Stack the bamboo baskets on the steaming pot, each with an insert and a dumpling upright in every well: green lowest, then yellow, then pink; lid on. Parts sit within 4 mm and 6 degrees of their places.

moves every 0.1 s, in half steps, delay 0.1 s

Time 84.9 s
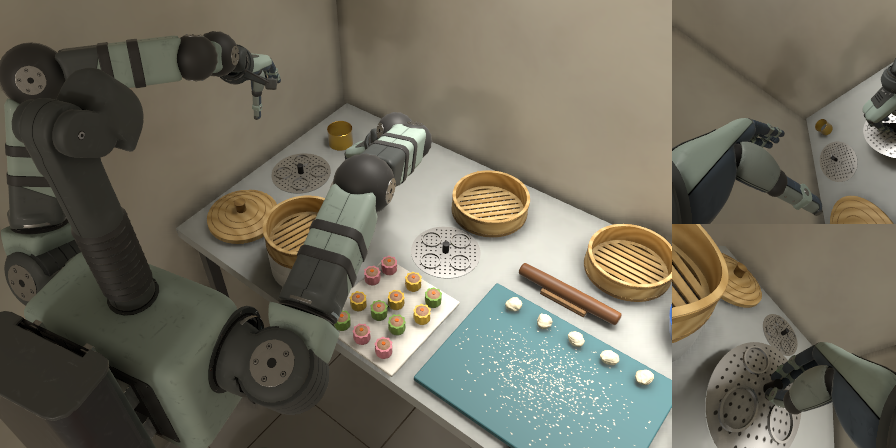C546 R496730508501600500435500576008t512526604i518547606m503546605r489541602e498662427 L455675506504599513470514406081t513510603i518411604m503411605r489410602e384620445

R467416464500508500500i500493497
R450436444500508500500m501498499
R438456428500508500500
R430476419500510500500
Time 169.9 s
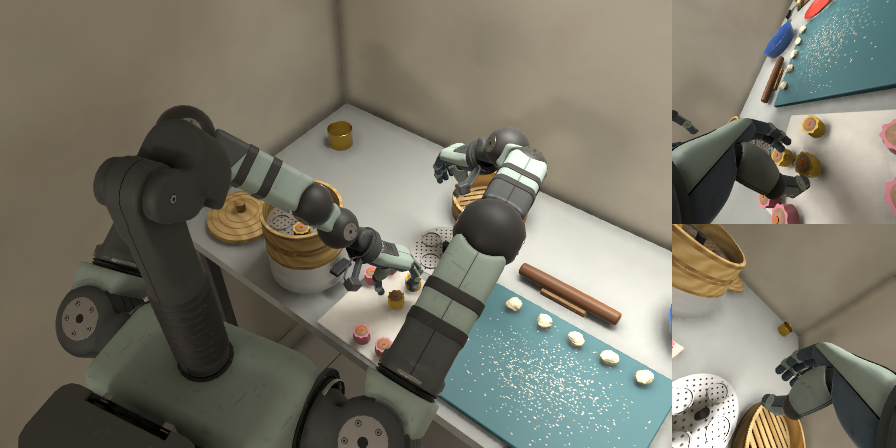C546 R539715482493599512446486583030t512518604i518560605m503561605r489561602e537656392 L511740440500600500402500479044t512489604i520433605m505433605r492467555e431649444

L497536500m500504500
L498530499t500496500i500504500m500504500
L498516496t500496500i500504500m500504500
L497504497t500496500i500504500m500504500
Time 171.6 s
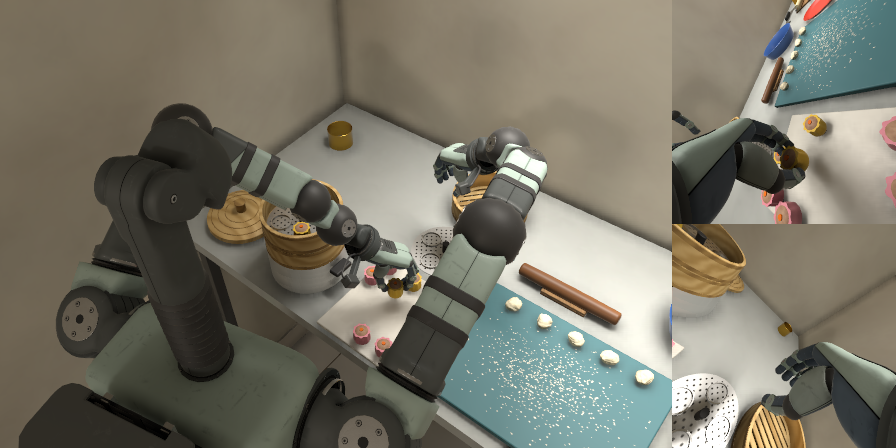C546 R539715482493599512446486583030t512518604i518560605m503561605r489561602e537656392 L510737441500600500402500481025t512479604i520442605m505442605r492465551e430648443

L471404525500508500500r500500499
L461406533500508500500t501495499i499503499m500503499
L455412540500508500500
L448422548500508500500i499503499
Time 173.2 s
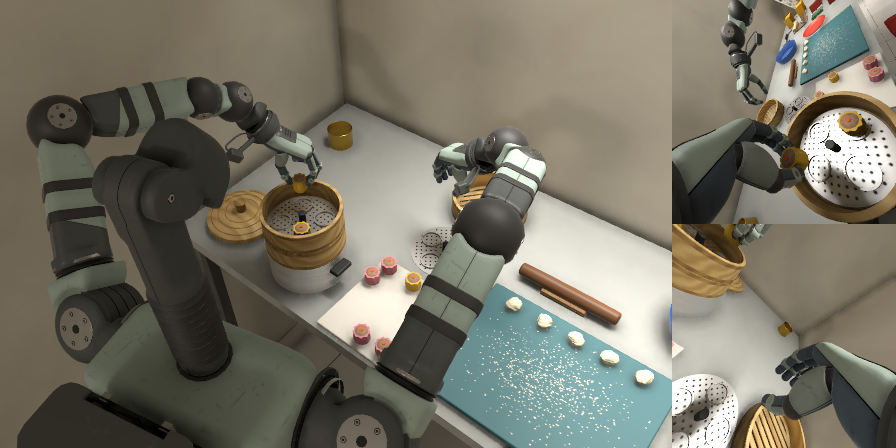C546 R539715483493599511446486583030t512518604i518560605m503561605r489561602e537656392 L467706482500600500400500501023t512478604i520443605m505443605r492464549e387641443

hold
hold
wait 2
L501498496
hold
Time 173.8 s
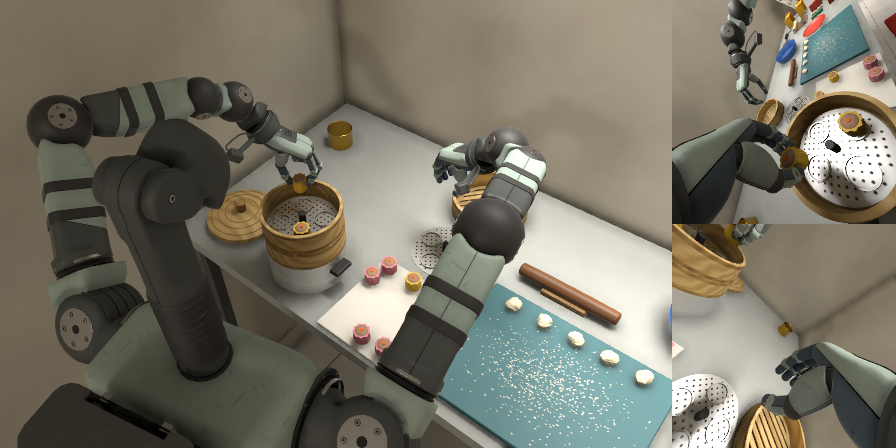C546 R539715483493599511446486583030t512518604i518560605m503561605r489561602e537656392 L468706481500600500400500501023t512478604i520443605m505443605r492464549e387641443

L501498496
hold
hold
hold
L497518497
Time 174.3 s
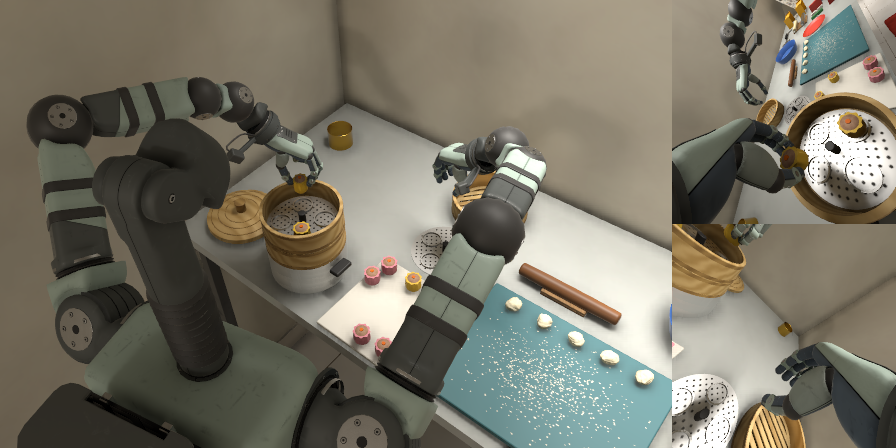C546 R539715483493599511446486583030t512518604i518560605m503561605r489561602e537656392 L468706481500600500400500501023t512478604i520443605m505443605r492464549e387641443

L494536498
L494544498
L497542497
L500536497
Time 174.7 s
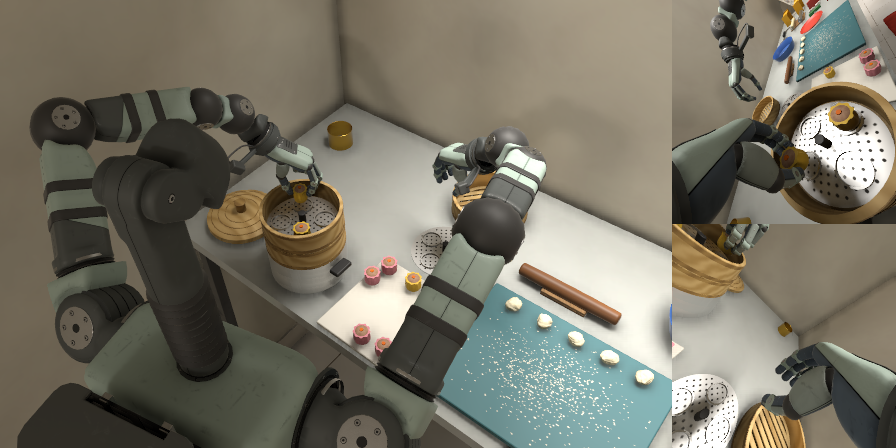C546 R539715483493599511446486583030t512518604i518560605m503561605r489561602e537656392 L467714481500600500400500501023t512478604i520443605m505443605r492464549e387643445

L500526497
L500512497
hold
hold
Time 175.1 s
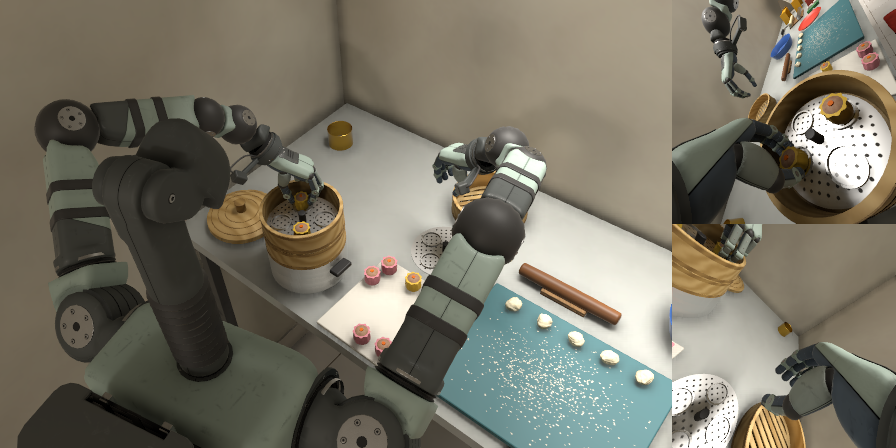C546 R539715483493599512446486583030t512518604i518560605m503561605r489561602e537656392 L467718481500600500400500501023t512478604i520443605m505443605r492464549e387645446

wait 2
Lt501497500i500501500
Lt499500500i500499500m500500501
L500498497t500501500m500499500
Li500499500m500499500
Lt500501500i500499500m500499500
Lt500501500i500498500m500498500
Lt500506500i500495500m500495500
L500494497t500509500i500492500m500492500r500501503
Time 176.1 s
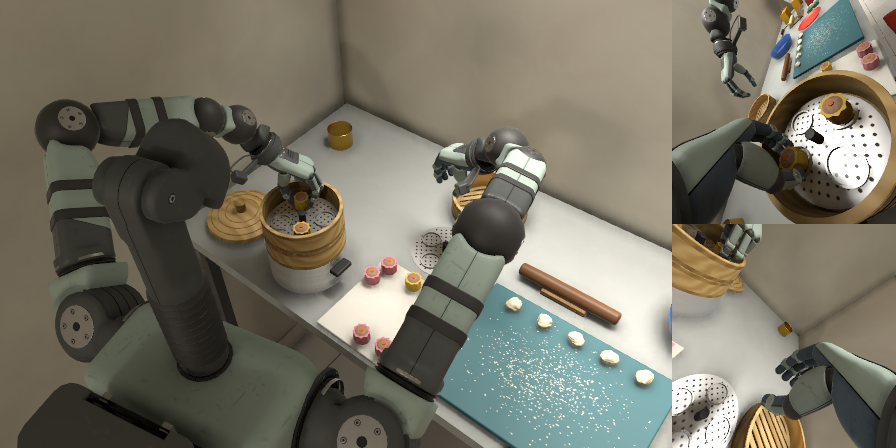C546 R539715483493599511446486583030t512518604i518560605m503561605r489561602e537656392 L467718481500600500400500501027t512480605i520441605m505441605r492464549e387645446

L500476497i500493500m500493500r500501504
L500456497t501505500m500495500r500502505
L505448494500498500500r500501504
L518450489500496500500
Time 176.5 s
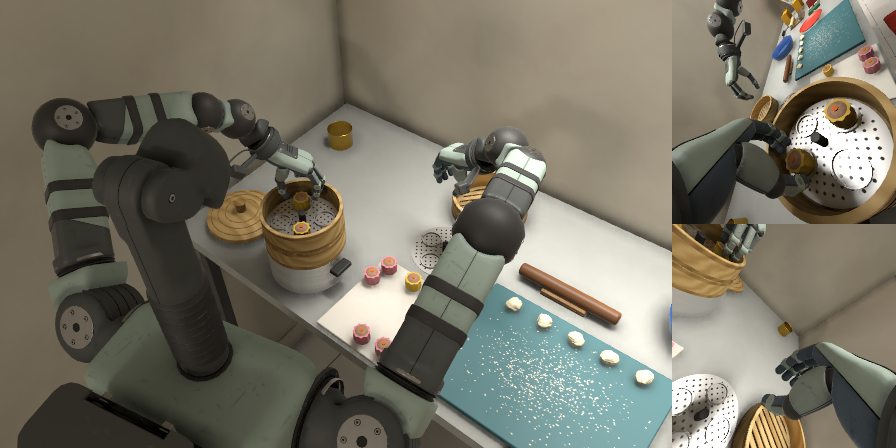C546 R539715483493599511446486583030t512518604i518560605m503561605r489561602e537656392 L467714481500600500400500501043t512488605i520433605m505433605r492466553e387643445

L545458472500494500500
L573468457500490500500
L591482446500486500500e561488500
L596496443500486500500
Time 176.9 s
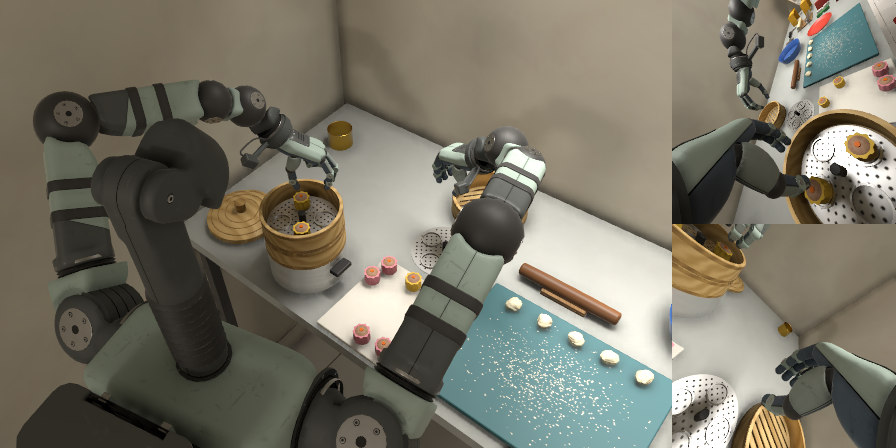C546 R539715483493599511446486583030t512518604i518560605m503561605r489561602e537656392 L476705476500600500400500496044t513489605i520433605m505432605r492466555e392638442

L595510444500486500500
L594522446501486498500
L588538446501486498500
L583552450501486498500
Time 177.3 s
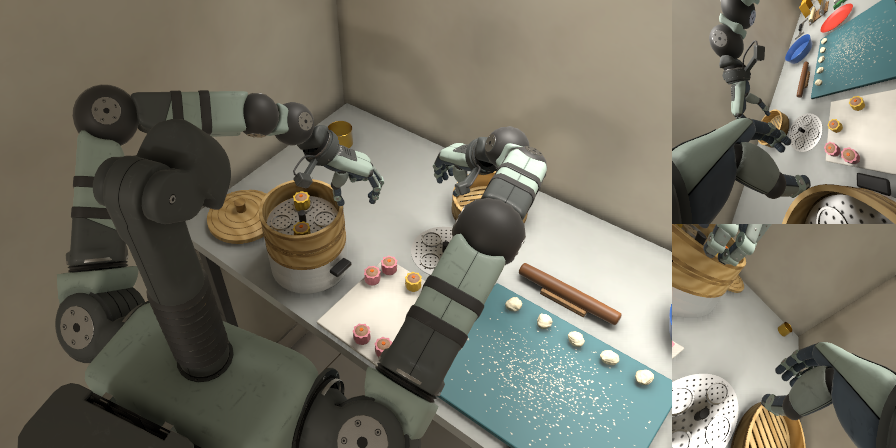C546 R539715483493599512446486583030t512518604i518560605m503561605r489561602e537656392 L497707464500600500401500485044t513489605i520433605m505432605r492466555e408637441

L573568455500486500500
L562580461500486500500
L550590469501486498500e570554510
L536594476501488498500e561560512
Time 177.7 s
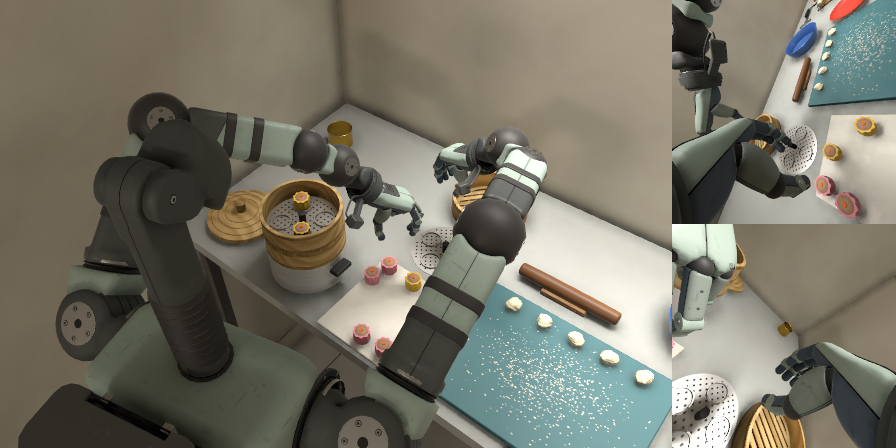C546 R539715482493599512446486583030t512518604i518560605m503561605r489561602e537656392 L514721455499600500403499474044t513489605i520433605m505432605r492466555e427642441

L523582485500490497500
L511562491501492498500
L502532494500496500500
hold
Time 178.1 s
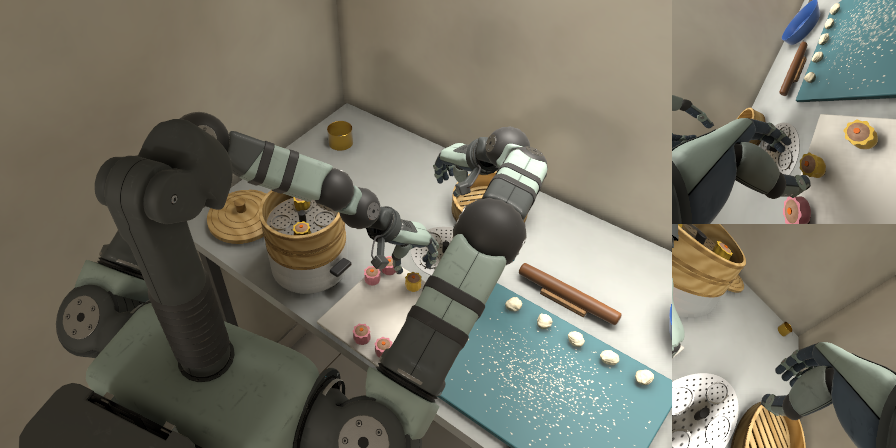C546 R539715483493599511446486583030t512518604i518560605m503561605r489561602e537656392 L520739451500600500406500467044t513489605i520433605m505432605r492466555e437652442

L497498500
hold
hold
hold
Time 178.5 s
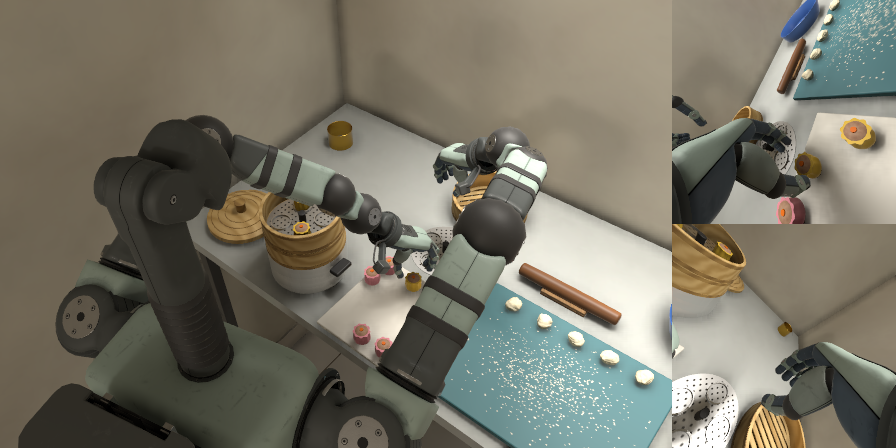C546 R539715482493599512446486583030t512518604i518560605m503561605r489561602e537656392 L520740451500600500406500466044t513489605i520433605m505432605r492466555e438653443

hold
hold
L496498499
hold
L497498500
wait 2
L498514499t500498500i500502500m500502500
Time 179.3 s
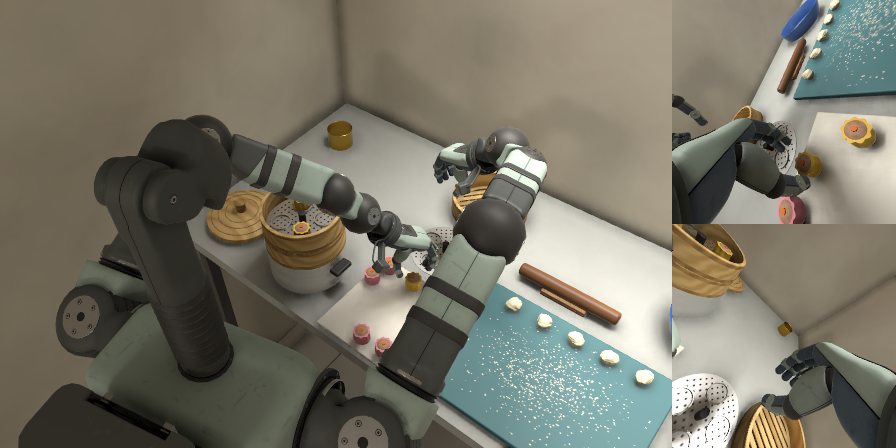C546 R539715482493599512446486583030t512518604i518560605m503561605r489561602e537656392 L520740451500600500406500466044t513489605i520433605m505432605r492466555e437653443

L498530496t500494500i500505500m500505500
L498536496
L498532499t500495500i500505500m500505500
L497518500t500496500i500504500m500505500
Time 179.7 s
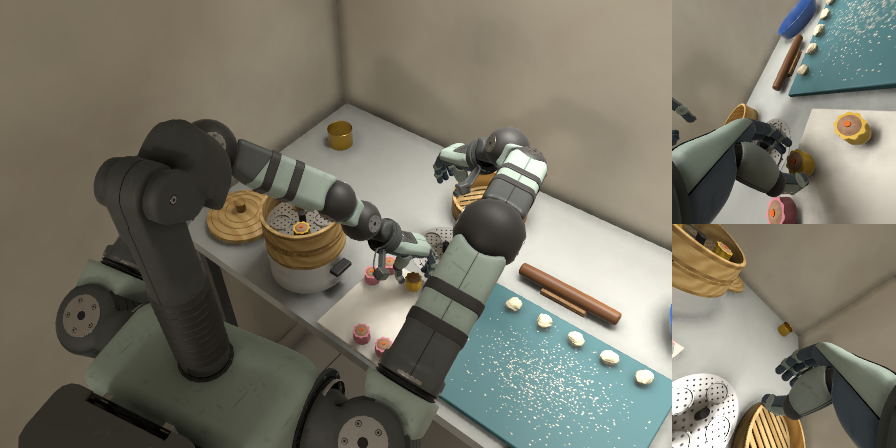C546 R539715482493599512446486583030t512518604i518560605m503561605r489561602e537656392 L520745451500600499406500466036t513485605i520436605m505436605r492466555e439656443

L497506497501500498500t500496500i500504500m500505500
Lt500496500i500504500m500505500
Lt500498500i500504500m500505500
Lt500498499i499500500m500501499
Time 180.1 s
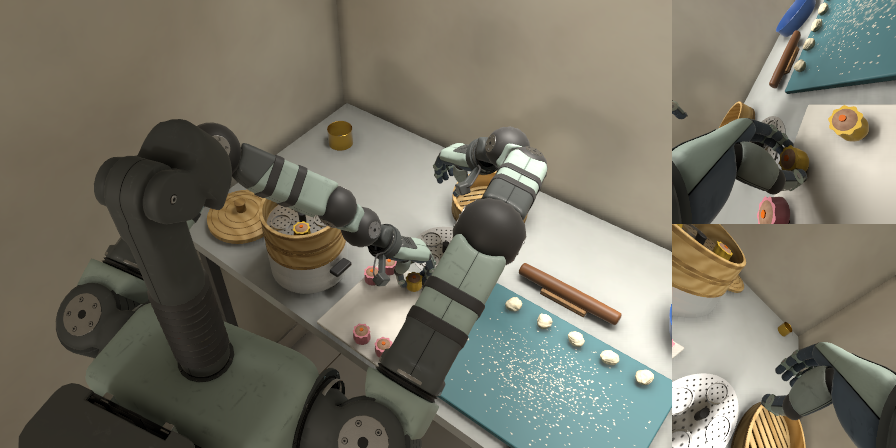C546 R539715482493599512446486583030t512518604i518560605m503561605r489561602e537656392 L520748451501600500406501466028t513481605i520441605m505441605r492466555e440658444

Lt500493499i499501500m500502499r500500499
L497498500t500492498r500500497
Li500502499m500503499
Li500504499m500504499
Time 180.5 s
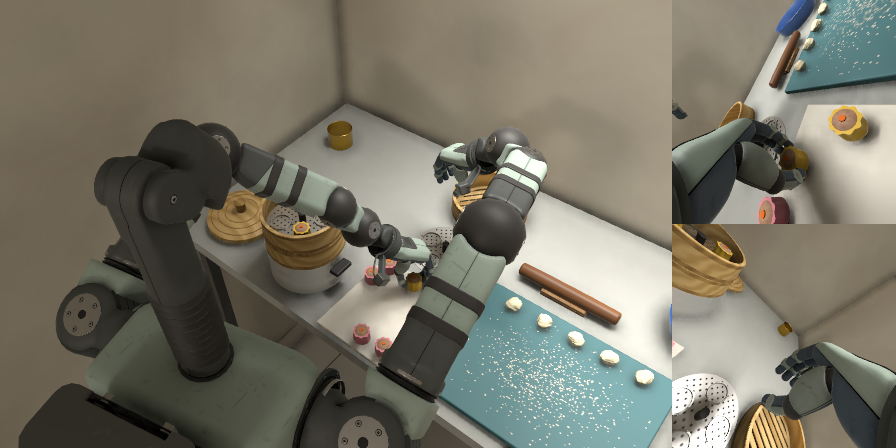C546 R539715482493599512446486583030t512518604i518560605m503561605r489561602e537656392 L520748451501600500406501466026t513480605i519441605m505442605r492466554e440658444

L498494499r500500498
L498476499r500500498
L496452499500496500500i500502500r500500498
L487428502500484500500
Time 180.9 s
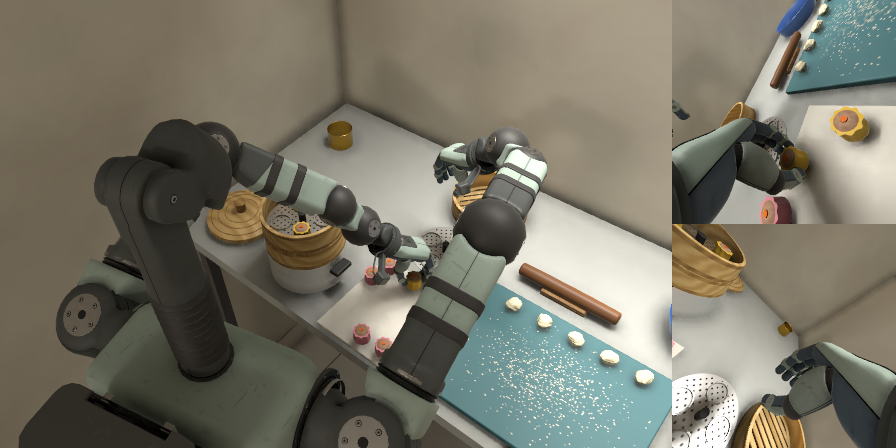C546 R539715483493599512446486583030t512518604i518560605m503561605r489561602e537656392 L520746451501600500406501466024t513479604i520442605m505443605r492466551e439656443

L478410505500472500500
L465402510502466501500r500499499
L454402513502464501500
L443404517500462500500e452446480
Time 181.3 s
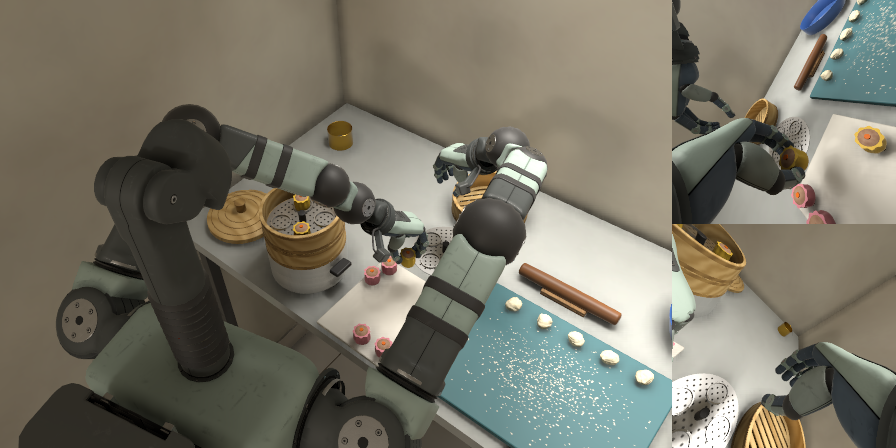C546 R539715482493599512446486583030t512518604i518560605m503561605r489561602e537656392 L516728452500600500413500450024t513479604i520442605m505443605r492466550e434644439

L433414519500462500500
L421424525500464500500
L414434526500464500500
L406448527500462500500
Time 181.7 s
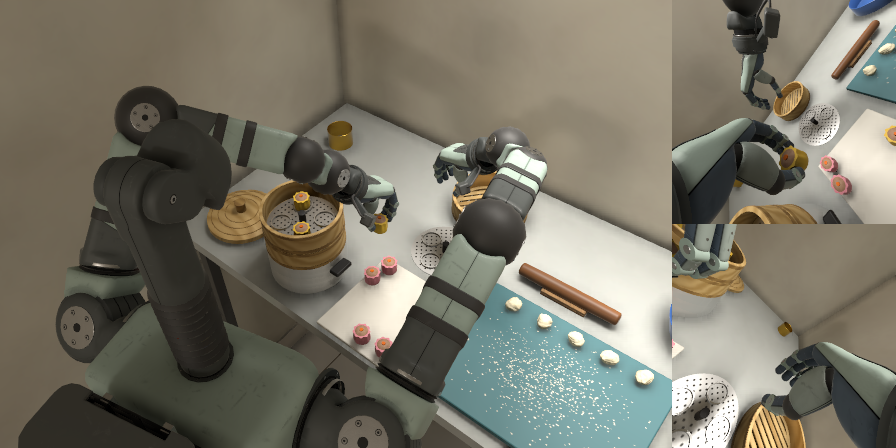C546 R539715482493599512446486583030t512518604i518560605m503561605r489561602e537656392 L502710457501600500430501428024t513479604i520442605m505443605r492465549e422632434

L402460529499462502500
L397474531499462502500
L396486532502464501500
L395502531502464501500e444502504
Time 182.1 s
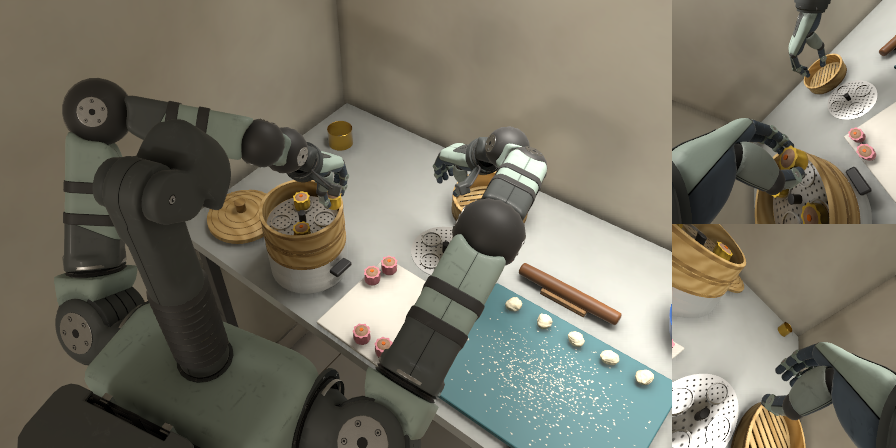C546 R539715482493599512446486583030t512518604i518560605m503561605r489561602e537656392 L481701463501600500454500411023t513479604i520442605m505443605r492465549e407627430

L400516530500464500500
L422526523500470500500
L446530514500478503500
L474518506500488503500
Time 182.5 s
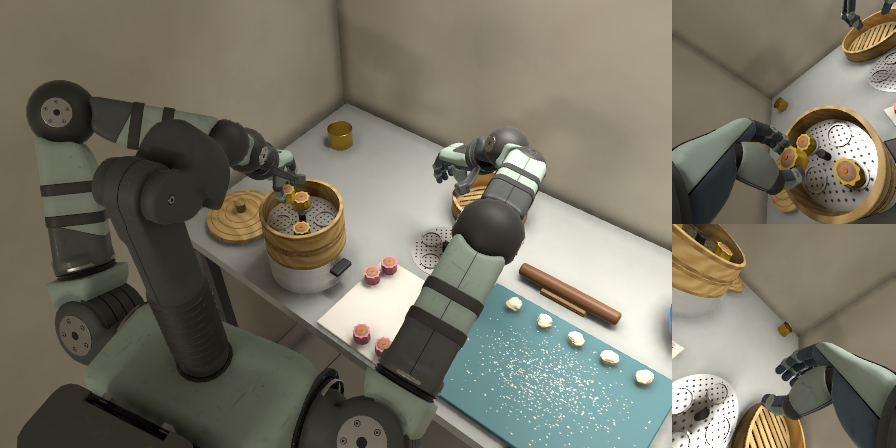C546 R539715483493599512446486583030t512518604i518560605m503561605r489561602e537656392 L461704470501600500478500403023t513479604i520442605m505443605r492465549e396627431

L493506499
hold
hold
hold
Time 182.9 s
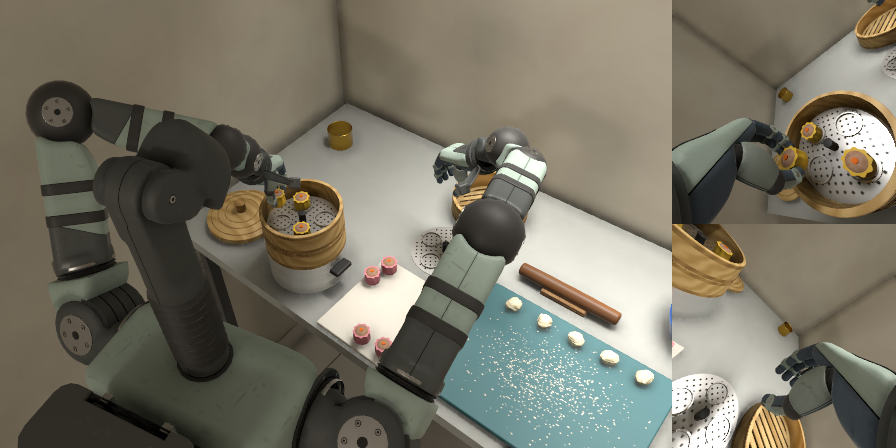C546 R539715482493599512446486583030t512518604i518560605m503561605r489561602e537656392 L457706471500600500483500401023t513479604i520442605m505443605r492465549e396628432

hold
hold
L501498498
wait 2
L500500497
hold
L500502497
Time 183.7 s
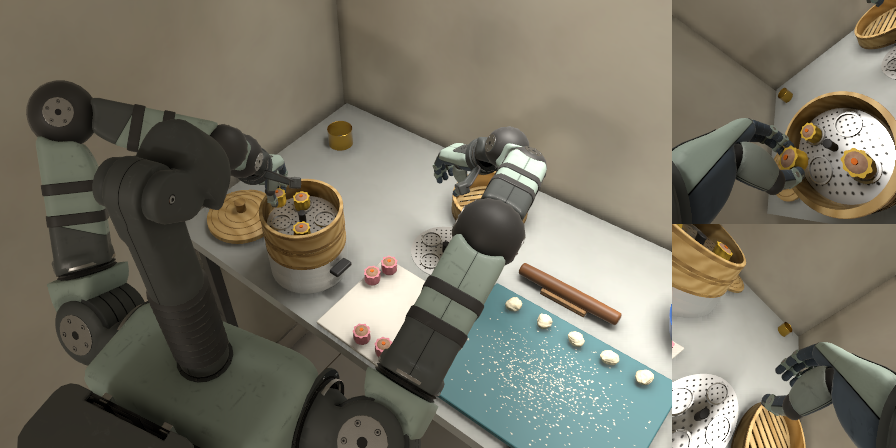C546 R539715483493599512446486583030t512518604i518560605m503561605r489561602e537656392 L458706471500600500483500402023t513479604i520442605m505443605r492465549e396628432

L499518492
L498534487t500496500i500503499
L498544490
L497546495
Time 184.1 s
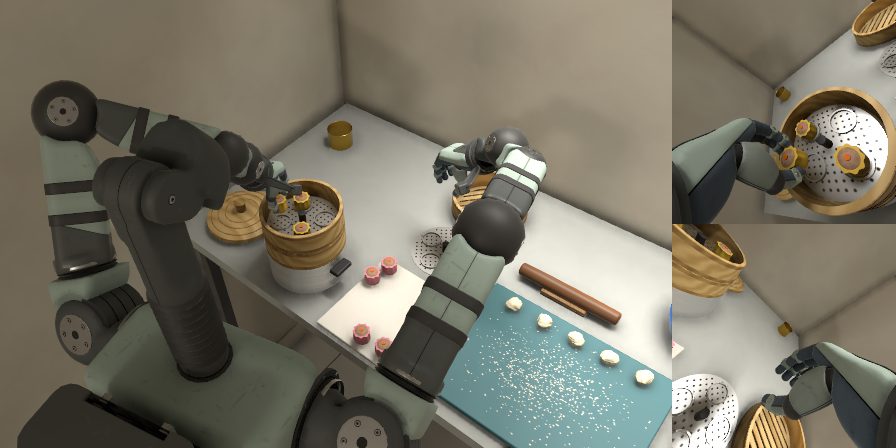C546 R539715482493599512446486583030t512518604i518560605m503561605r489561602e537656392 L458710470500600500483500402023t513479604i520442605m505443605r492465549e397629433

L497538497t500494499m500503499
L500526497
L500514497
hold
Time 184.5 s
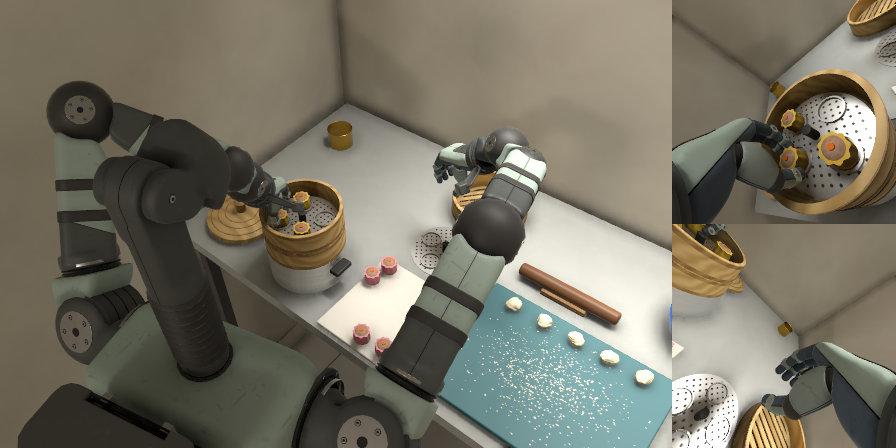C546 R539715483493599511446486583030t512518604i518560605m503561605r489561602e537656392 L457719469499600500483500401023t513479604i520443605m505444605r492465549e401631436

hold
hold
hold
L498498499
L498494499
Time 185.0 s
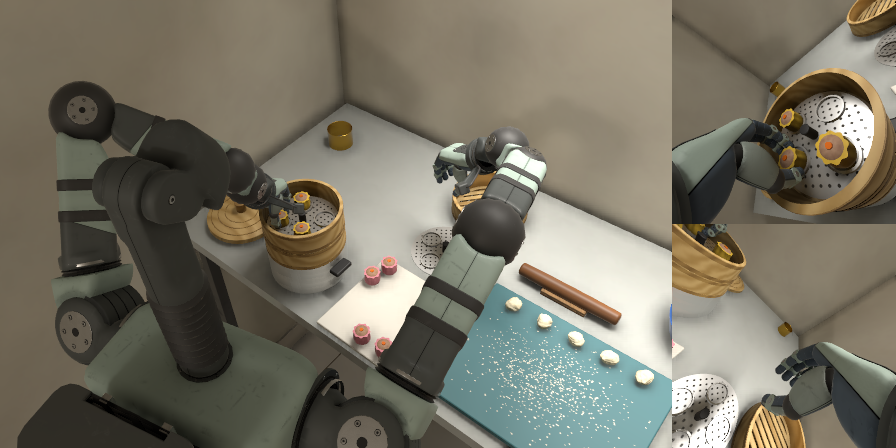C546 R539715482493599512446486583030t512518604i518560605m503561605r489561602e537656392 L457719469500600500483500402022t512478604i520443605m505444605r492465549e401631437

L500494500
L499496502
L498500499
L498504499
